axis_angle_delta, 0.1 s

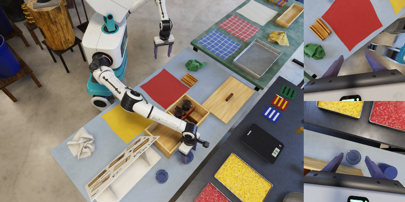R 588 -578 113, 17 -11 -98, -55 -84 0, 88. L 387 122 164, 0 -1 -100, -94 -34 0, 88. Base. Camera 374 -951 1211, -2 54 -84, 100 9 4

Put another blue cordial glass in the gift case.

right position: 0.0 0.2 -0.7; rotation: 0.00 0.00 -1.00 0.5
left position: 0.0 0.0 0.0
